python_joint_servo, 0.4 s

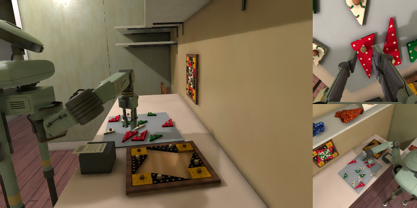R joints 50 112 -68 122 -60 96 16, 569 110 66, 0 -1 -100, 88 -48 1, 32. Torso joints 518. Base. Camera 668 -890 426, 4 97 -25, 100 -5 -4
arm.servo_j([0.869, 1.955, -1.187, 2.124, -1.046, 1.677, 0.287])
arm.gripper.move(0.032)
torso.move(0.518)
base.move(0.000, 0.000, 0.000)

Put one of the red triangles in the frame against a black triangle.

arm.servo_j([0.861, 1.952, -1.190, 2.128, -1.050, 1.668, 0.285])
